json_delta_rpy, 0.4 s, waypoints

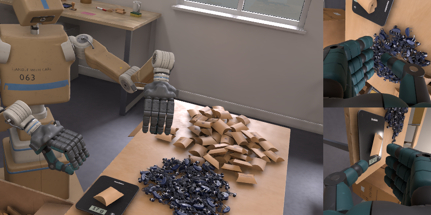R 780 13 132, 54 63 -56, 36 43 83, 40, tips 0 -35 181, 43 31 184, 14 31 184, -14 31 184, -43 31 184. L 780 334 239, 45 -21 -87, -79 36 -50, 16, tips 0 22 180, 43 -19 184, 14 -19 184, -14 -19 184, -43 -19 184. Camera 1932 -291 948, -79 44 -43, 43 90 12

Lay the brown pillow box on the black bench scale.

{"right": {"position": {"x": 1.5, "y": 0.6, "z": -0.1}, "rotation": {"roll": 0.1, "pitch": 0.1, "yaw": 0.3}, "thumb": {"thumb_x": 0.0, "thumb_y": -0.5, "thumb_z": 0.0}, "index": {"index_x": 0.0, "index_y": 0.1, "index_z": -0.1}, "middle": {"middle_x": 0.0, "middle_y": 0.1, "middle_z": -0.1}, "ring": {"ring_x": 0.0, "ring_y": 1.1, "ring_z": -0.1}, "little": {"little_x": 0.0, "little_y": 0.1, "little_z": -0.1}}, "left": {"position": {"x": 0.3, "y": 0.1, "z": -0.4}, "thumb": {"thumb_x": 0.0, "thumb_y": 0.2, "thumb_z": -0.1}, "index": {"index_x": 0.0, "index_y": 1.0, "index_z": 0.0}, "middle": {"middle_x": 0.0, "middle_y": -0.4, "middle_z": -0.2}, "ring": {"ring_x": 0.0, "ring_y": -0.4, "ring_z": -0.2}, "little": {"little_x": 0.0, "little_y": 0.1, "little_z": -0.2}}}
